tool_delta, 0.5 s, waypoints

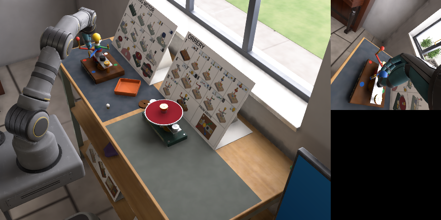R -343 869 1415, 0 100 -1, -21 1 98, 16, tips 12 24 104, 20 53 105, 5 53 105. Base. Camera 1043, 0 66 75, 100 0 0

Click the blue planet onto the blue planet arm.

R505504505499500499485t499508498i500498500m500493497 B500500500
